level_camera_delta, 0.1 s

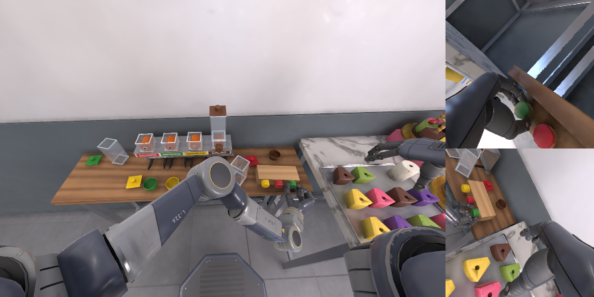R 470 365 231, 14 99 9, -53 0 85, 96, tips 15 -12 123, 21 106 124, 4 106 125, -13 107 122, -28 104 102. L 288 586 298, 1 8 100, -94 -34 4, 27, tips 15 -25 124, 24 -66 126, 6 -67 125, -10 -40 67, -21 -39 59. Base. Camera 1418, 0 76 65, 100 0 0

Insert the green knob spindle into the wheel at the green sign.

R500500500500500500500 L500500502500500500499t500502500i500500499m500504500r500500500l500500500 B500500500
